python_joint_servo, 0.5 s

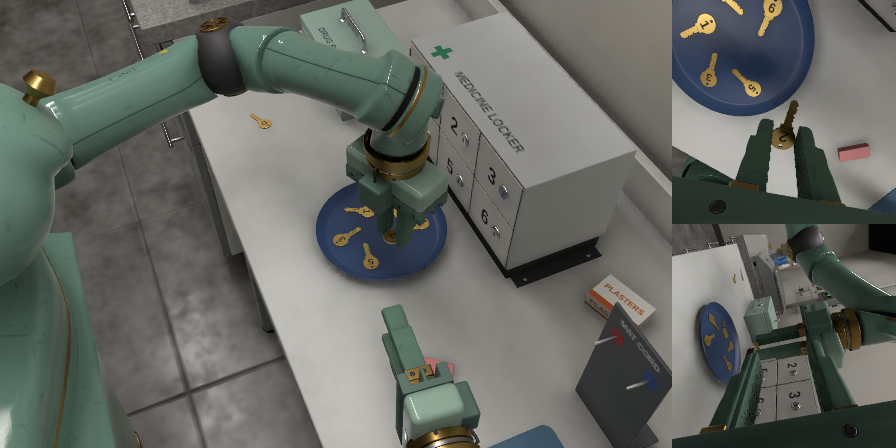R joints 54 57 -43 123 -54 40 -163, 460 -79 166, 11 99 -1, 0 1 100, 38. L joints 103 20 -71 91 141 -139 -33, 531 76 117, 0 1 -100, 40 -92 0, 20. Torso joints 209. Camera 299 -413 800, 19 60 -78, 93 -37 -5
right.servo_j([0.947, 0.996, -0.758, 2.147, -0.941, 0.692, -2.846])
right.gripper.move(0.038)
left.servo_j([1.790, 0.351, -1.247, 1.588, 2.468, -2.421, -0.575])
left.gripper.move(0.020)
torso.move(0.209)

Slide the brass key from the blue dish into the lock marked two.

right.servo_j([0.947, 0.995, -0.757, 2.144, -0.941, 0.695, -2.849])
left.servo_j([1.871, 0.297, -1.280, 1.622, 2.538, -2.395, -1.477])
left.gripper.move(0.000)
